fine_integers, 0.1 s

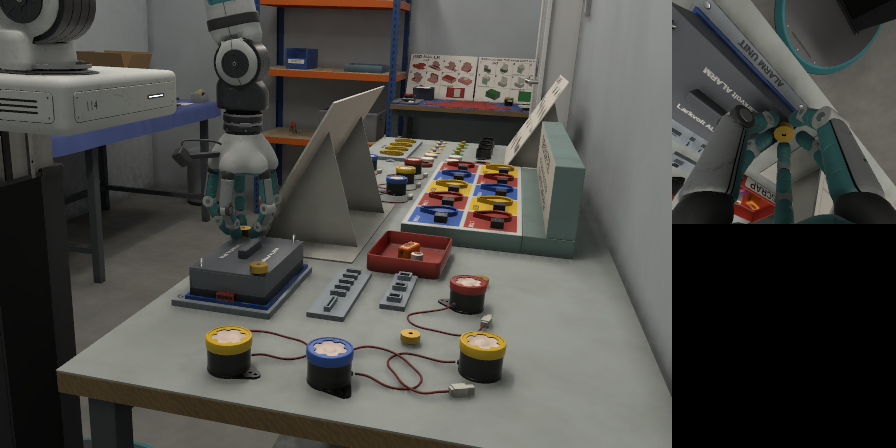R 370 32 872, 0 0 -100, 11 99 0, 31, tips 0 -23 147, 22 -7 147, 14 19 147, -14 19 147, -22 -8 147. Base. Camera 758 -904 1168, -24 93 -28, 97 26 4
36978,3208,87201,1769,31340,4,3053,0,-2313,14673,2217,-728,14663,1393,1886,14700,-1381,1865,14673,-2182,-760,14682,0,0,0

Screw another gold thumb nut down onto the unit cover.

36976,3210,87192,-5531,30912,0,3056,0,-2270,14627,2178,-722,14614,1397,1880,14706,-1347,1827,14633,-2131,-751,14665,0,2,0
